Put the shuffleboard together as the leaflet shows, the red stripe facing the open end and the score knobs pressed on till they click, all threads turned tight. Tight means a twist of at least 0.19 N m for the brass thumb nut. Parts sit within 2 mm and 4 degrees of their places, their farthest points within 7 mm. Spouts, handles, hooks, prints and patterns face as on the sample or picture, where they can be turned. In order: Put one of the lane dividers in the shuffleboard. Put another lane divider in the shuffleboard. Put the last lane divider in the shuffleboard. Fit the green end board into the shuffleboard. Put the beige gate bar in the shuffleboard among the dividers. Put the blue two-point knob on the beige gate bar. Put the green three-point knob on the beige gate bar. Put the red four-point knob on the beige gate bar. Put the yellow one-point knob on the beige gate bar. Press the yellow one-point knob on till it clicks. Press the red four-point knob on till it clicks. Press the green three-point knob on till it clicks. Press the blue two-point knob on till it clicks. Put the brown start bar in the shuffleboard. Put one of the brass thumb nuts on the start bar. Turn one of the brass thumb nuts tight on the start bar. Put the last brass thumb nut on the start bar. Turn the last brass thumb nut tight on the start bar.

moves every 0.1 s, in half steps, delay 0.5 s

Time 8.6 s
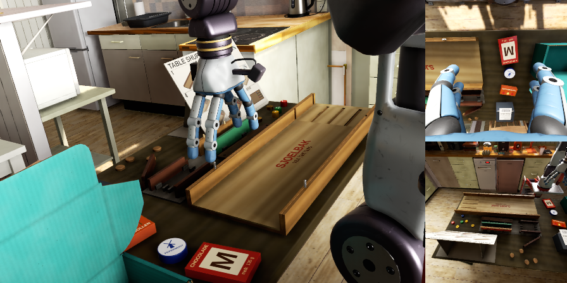C522 R495571426500600500444500417126t518426647i518574647m482574647r482426647e552481356

hold
R496502505t500504500i500496500m500496500r500504500
R491506516t500507500i500493500m500493500r500507500
R482510531500502500500t500510500i500491500m500491500r500509500
R471514546500504500500t500510500i500490500m500490500r500510500
R464518555500508500500t500508500i500490500m500490500r500510500
R461520558500512500500t500506500i500490500m500490500r500510500
R463520560500516500500t500505500i500489500m500489500r500511500
R463520560500518500500t500506500i500489500m500489500r500511500
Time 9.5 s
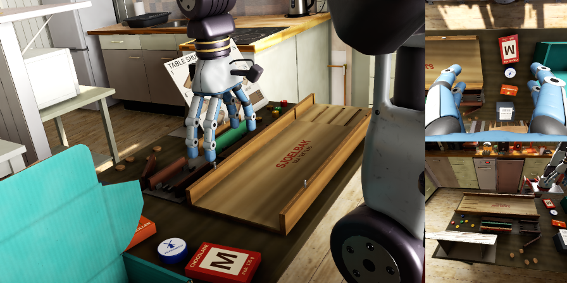C522 R494572428500600500444500417120t518432647i518568647m482568647r482432647e551480357

R464520558502520501500t500507500i500489500m500489500r500511500
R462520557502520501500t500507500i500489500m500489500r500511500
R463520560500522500500t500508500i500489500m500489500r500511500
R462520561500522500500t500508500i500489500m500489500r500511500
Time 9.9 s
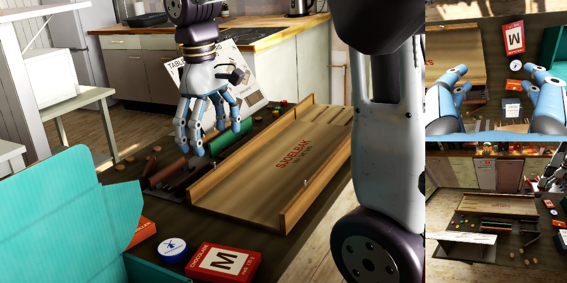C522 R487575439500600500439500421097t518443647i518555647m482555647r482445647e543481367

R463518560500522500500t500509500i500489500m500489500r500511500
R462518557502522501500t500508500i500489500m500489500r500511500
R464520558502522501500t500509500i500488500m500488500r500512500
R464520558502520501500t500510499i500488499m500488499r500512499
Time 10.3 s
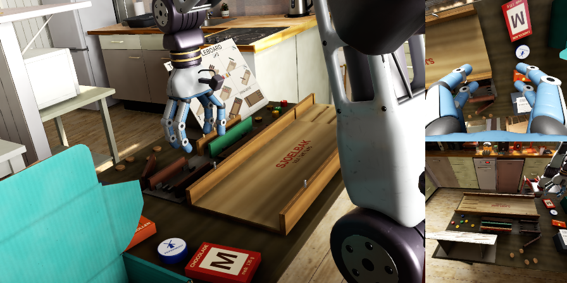C522 R479579451500600500429500430075t518451647i518542647m482542647r482458647e535483379

R463520560500520500500t500511499i500494499m500494499r500506499
R461520558500522500500t500511500i500495500m500495500r500505500
R461520558500522500500t500511500
R463520560501522498500t500503499i500493498m500493498r500507498
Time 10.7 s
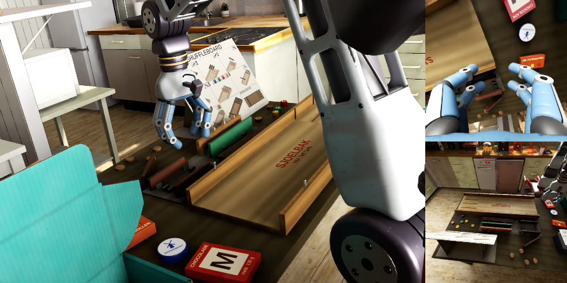C522 R472583463500600500418500442051t518462647i518528647m482528647r482472647e526487391

R463520560501522498500t500514495i500477491m500477491r500523491
R464520558502522501500t500502500i500501500m500501500r500499500
R461518558502520501500t500504499i500497499m500497499r500503499
R463518560500520500500t500496503i500512504m500511504r500489504
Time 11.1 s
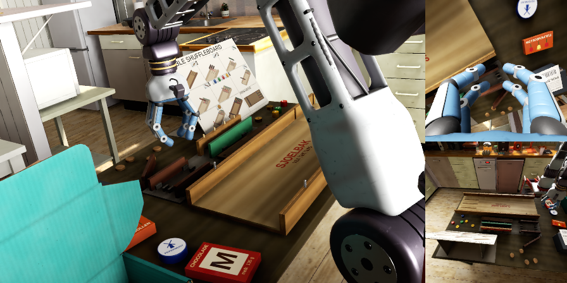C522 R464587474500600500411500455028t518476647i518520647m482520647r482480647e519493402

R461520558500522500500
R464520558502522501500
R463520560502522501500
R463520560500522500500r500499500
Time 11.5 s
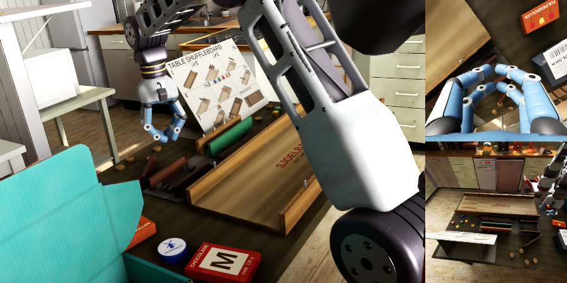C522 R457591486500600500405500469009t518485645i518509644m482510644r482490644e511501412

R463522560500520500500
R462524557502520501500
R465528556502516501500
R466534555500514500500
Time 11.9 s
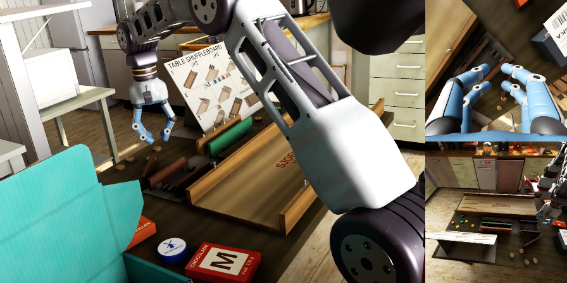C522 R449595498500600500401500483020t518482647i518518646m482518647r482482647e504511422

R471544548500510500500
R476554539
R482552527
R489550514
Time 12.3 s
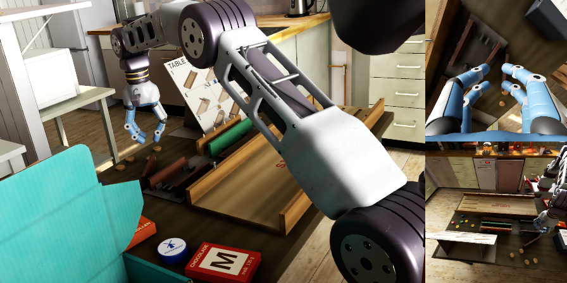C522 R441599510500600500400500498020t518482647i518518646m482518647r482482647e498526433

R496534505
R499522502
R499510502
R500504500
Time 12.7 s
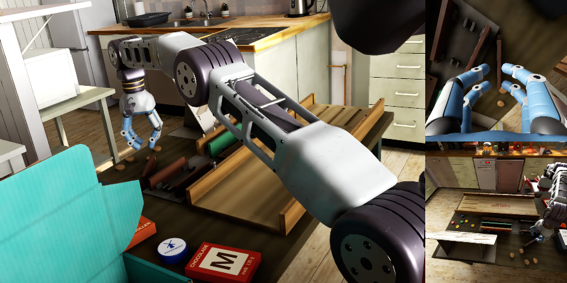C522 R436608519500600500400500504020t518482647i518518646m482518647r482482647e492545442

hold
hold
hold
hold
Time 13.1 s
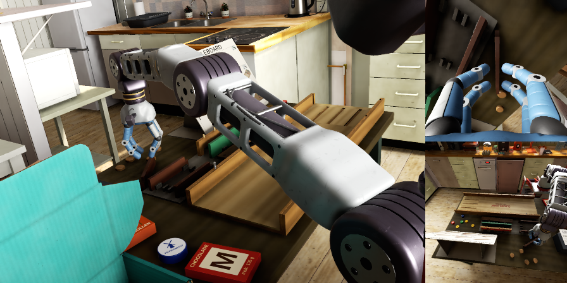C522 R435615520500600500400500503020t518482647i518518646m482518647r482482647e490551444

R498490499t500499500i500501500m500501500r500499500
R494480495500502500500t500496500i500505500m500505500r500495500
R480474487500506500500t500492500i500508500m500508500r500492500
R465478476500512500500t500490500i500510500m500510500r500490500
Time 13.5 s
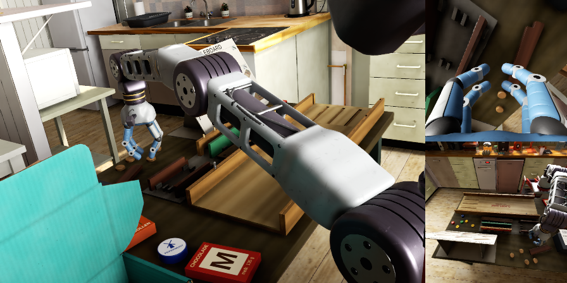C522 R435615520500600500400500503020t518482647i518518646m482518647r482482647e490550444

R446492462500518500500t500490500i500511500m500511500r500489500
R434506451501524498500
R432522451501526498500
R441528458500522500500
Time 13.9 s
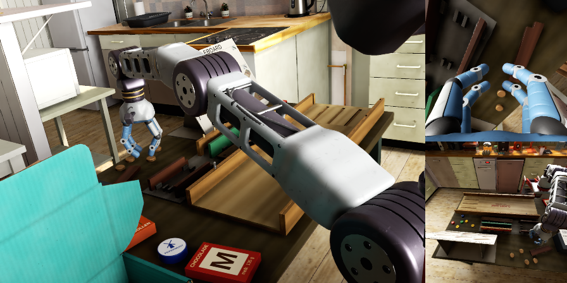C522 R434613520500600500400500504026t518479647i518521646m482521647r482479647e490550443

R460532473
R479530484500504500500
R492520494500502500500
R498512499
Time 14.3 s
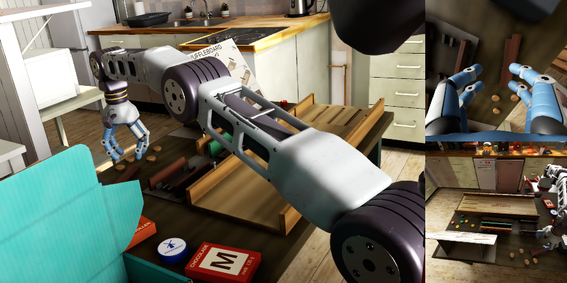C522 R423612512500600500402500518048t518468647i518532647m482532647r482468647e485551440

hold
R500502500
hold
hold
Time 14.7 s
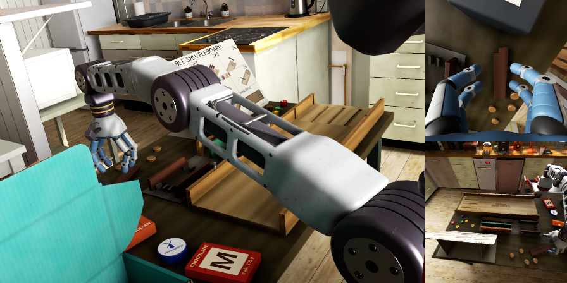C522 R416618506501600500403500526049t518468647i518533646m482533647r482467647e480554437

hold
R494508501
R489518502
R486536502500502500500
R489546502
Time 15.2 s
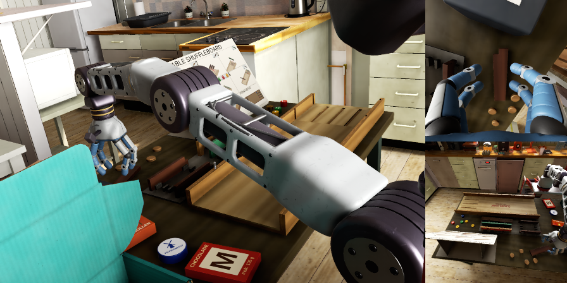C522 R416619506500600500403500526049t518468647i518533646m482533647r482467647e480554437

R493550502
R496544502
R500530500
R500520500
R500508500
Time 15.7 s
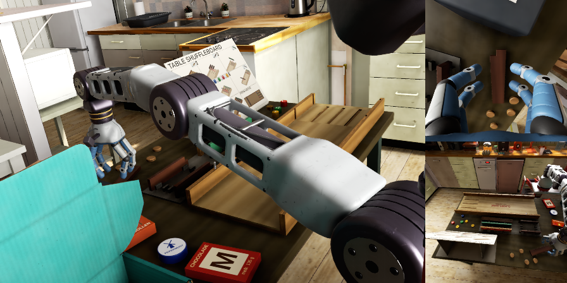C522 R414622507500600500404500526050t518468647i518533646m482533647r482467647e479559438

hold
hold
hold
Rt500504500i500497500m500497500r500504500
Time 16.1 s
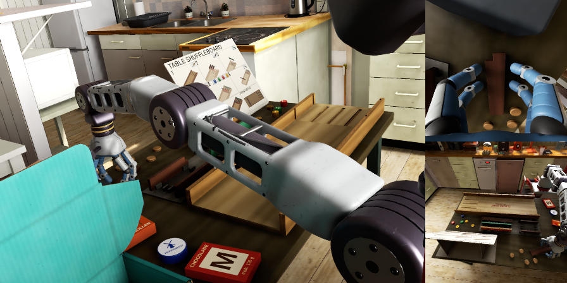C522 R413631507500600500404500527050t518468647i518533646m482533647r482467647e478563438

R500502500t500506500i500495500m500495500r500505500
Rt500506500r500505500
Rt500506500i500495500m500495500r500505500
Rt500506500i500496500m500495500r500505500
Rt500506500i500496500m500495500r500505500
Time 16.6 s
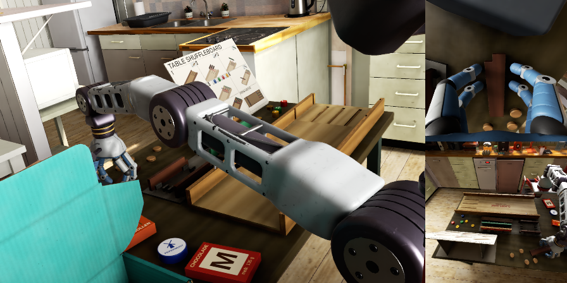C522 R413631507500600500404500527049t518468647i518533646m482532646r482467647e478562438

Rt500501499i500499500m500495500r500505500
Rt500501499i500501500m500500501r500505500
Rt500505499i500496499m500496499r500504499
Rt500511497i500487497m500488497r500511496
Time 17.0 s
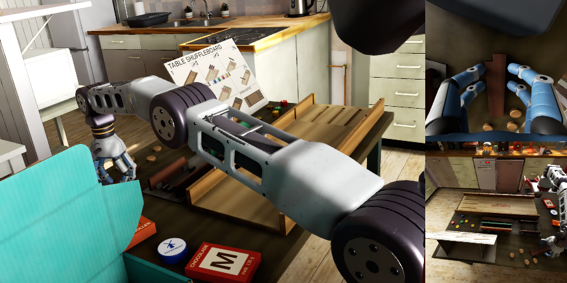C522 R413631507500600500404500527038t518475647i518528646m482528646r482472647e478563438

Rt500515495i500479494m500480493r500518493
Rt500515495i500478493m500478493r500519493
Rm500479493
hold
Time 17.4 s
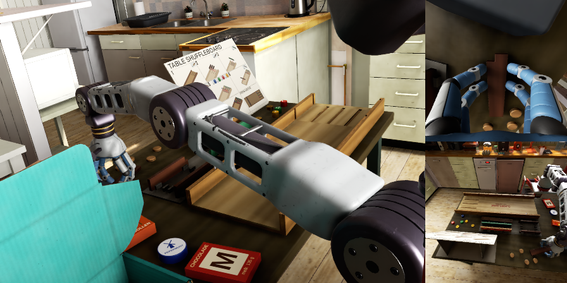C522 R413631507500600500404500527035t518477647i518527647m482526647r482476647e478563438

R501496498
R501486498
R510470497
R522454494500502500500
R546446489500504500500
R570450483500510500500
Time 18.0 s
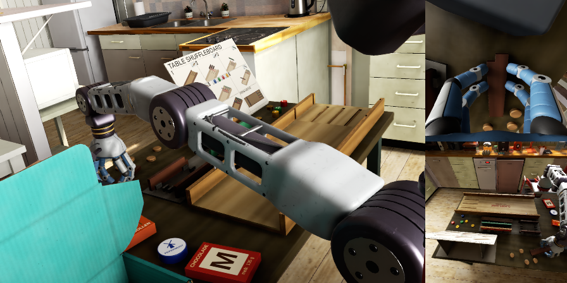C522 R413631507500600500404500527031t518479647i518526646m482524646r482478646e478563438

R594458475500514500500
R610462470500516500500
R621466465500518500500
R626466465500520500500
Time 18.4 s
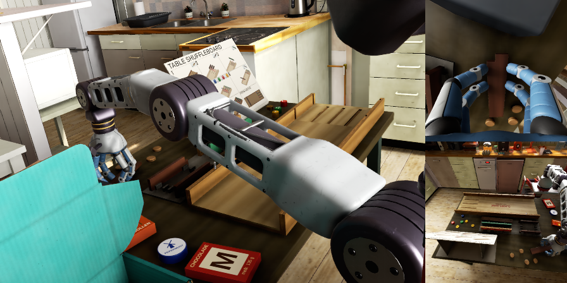C522 R415626506500600500404500527031t518479647i518526646m482524646r482478646e479556437

R626468465498520499500
R625468466498520499500
R617470467500520497500
R607470470501518498500
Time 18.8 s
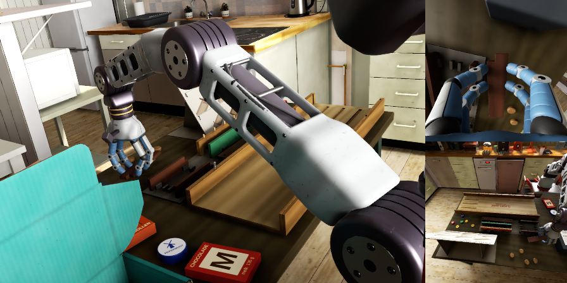C522 R432618502500600500406500535030t518479647i518526646m482524646r482478646e491530432

R592478474498514499500
R578482479498508499500
R556490485498504499500
R536496489
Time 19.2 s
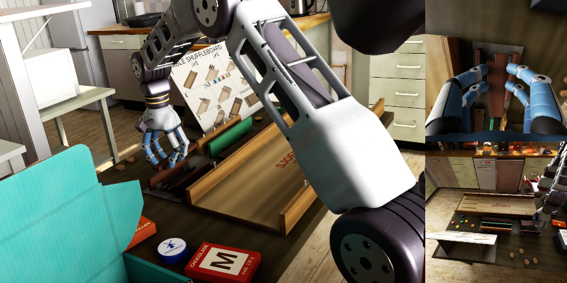C522 R458611495499600500412499548030t518479647i518526646m482524646r482478646e507510423

R519502494
R508502499
hold
hold
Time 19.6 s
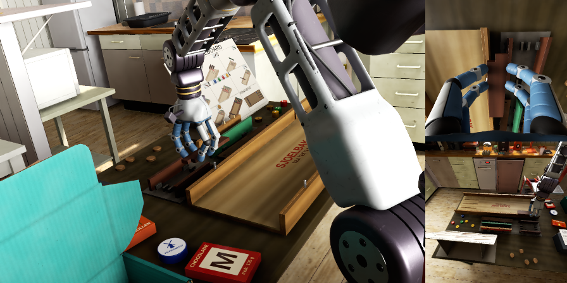C522 R477606490500600500417499556030t518479647i518526646m482524646r482478646e518500416

hold
B500498500
B500490500
B500476500
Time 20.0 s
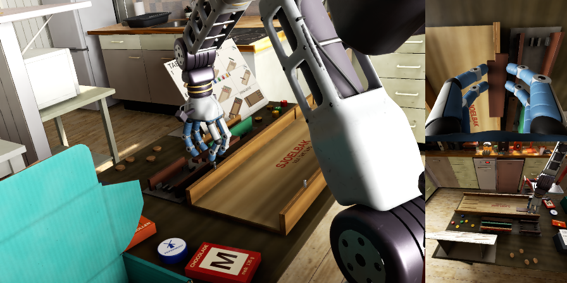C522 R482606488500600500418500557030t518479647i518526646m482524646r482478646e521498414

B499461501
B499448501
B500439501
B500434501
B499433501
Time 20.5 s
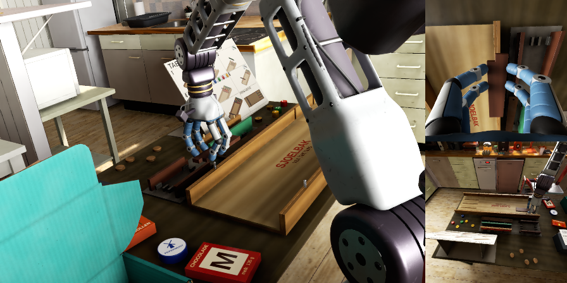C522 R483606490500600500418500557030t518479647i518526646m482524646r482478646e523498418

B498436501
B499442501
B500452501
B500464500
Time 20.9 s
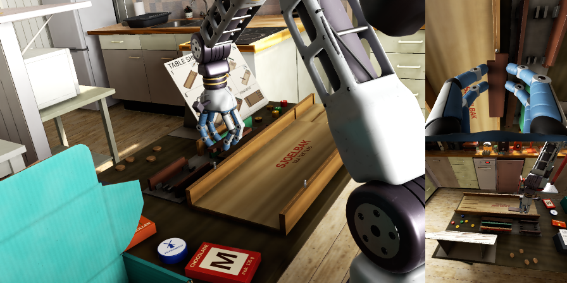C522 R495606507500600500418500557030t518479647i518526646m482524646r482478646e536499436

B499479500
hold
hold
hold
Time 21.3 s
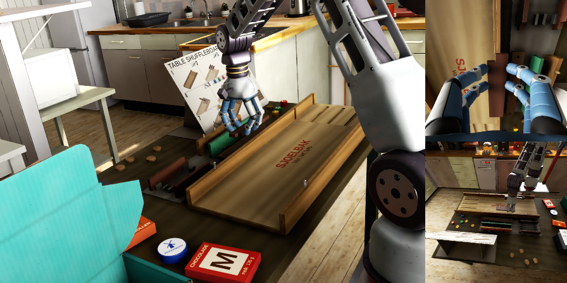C522 R508606526500600500417500556030t518479647i518526646m482524646r482478646e547498452

hold
hold
R500512503
R504524505
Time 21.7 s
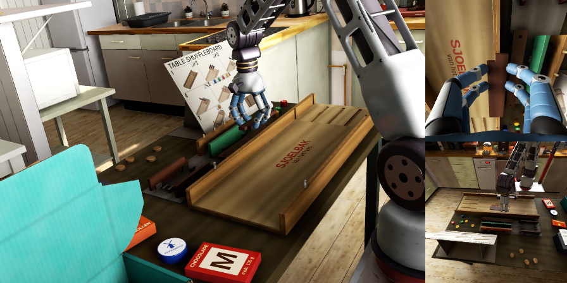C522 R513606534500600500417500556030t518479647i518526646m482524646r482478646e552499460

R506534509
R506534509500502500500
R502526507
R503514502
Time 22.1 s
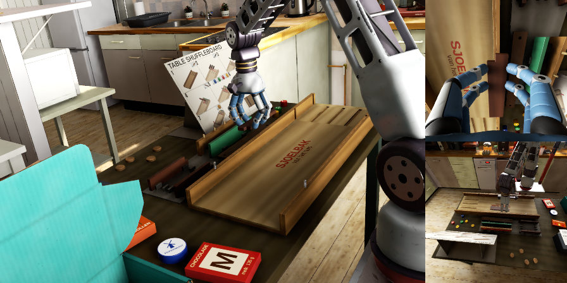C522 R513606534500600500417500556030t518479647i518526646m482524646r482478646e552499460

R502504501
hold
hold
hold
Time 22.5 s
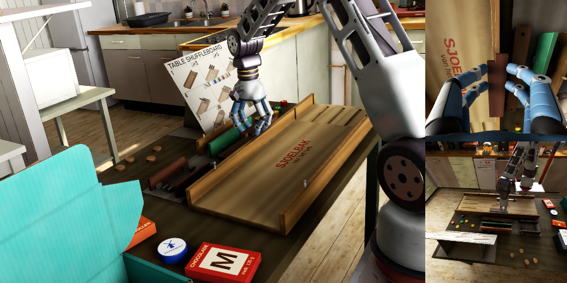C522 R514613535500600500418500557030t518479647i518526646m482524646r482478646e551501463

hold
R501504498500498500500
R503510500502496501500
R504514501500496503500
R506514499500496503500
R504514498500496503500
R501512498
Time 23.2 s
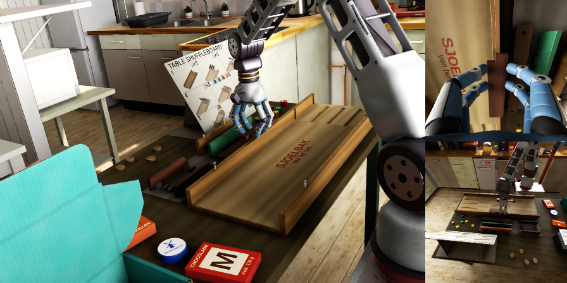C522 R514614536500600500418500557030t518479647i518526646m482524646r482478646e551501464

R500508500
R500502500500498500500
R500500500
hold
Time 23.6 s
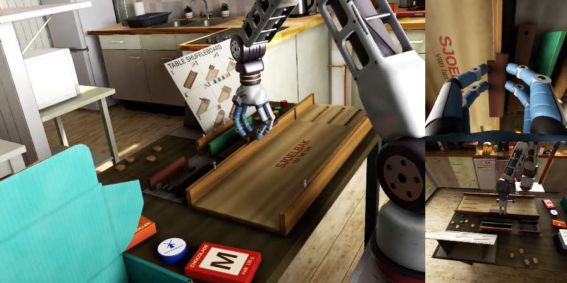C522 R515616536499600500416499555030t518479647i518526646m482524646r482478646e551502465

Rt500514495i500478492m500479492r500517494
Rt500507498i500489497m500489497r500509498
Rt500501500i500500501m500500501r500501500
R500498500t500499500i500501500m500501500r500499500
